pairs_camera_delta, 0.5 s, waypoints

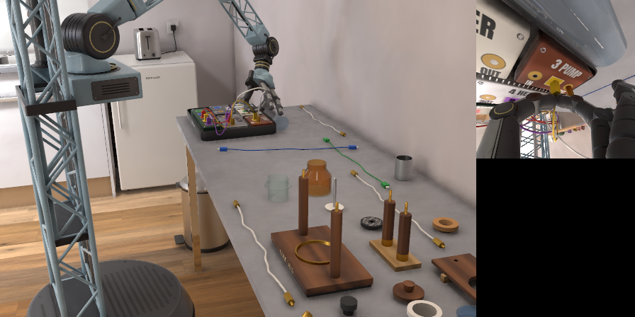R 62 -184 2070, -18 96 -22, 76 -1 -65, 0, tips 0 -10 156, 30 108 169, 0 8 159, -30 108 169. Base. Camera 599, -3 -94 -33

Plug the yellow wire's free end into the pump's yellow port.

position x=+2 y=+1 z=+0 rotation rx=-0.6 ry=-0.1 rz=+0.2 thumb thumb_x=+0 thumb_y=+3 thumb_z=+1 index index_x=+0 index_y=+2 index_z=-1 middle middle_x=+0 middle_y=-8 middle_z=-1 ring ring_x=+0 ring_y=+2 ring_z=-1 | base forward=+0 left=+0 turn_left=+0.0
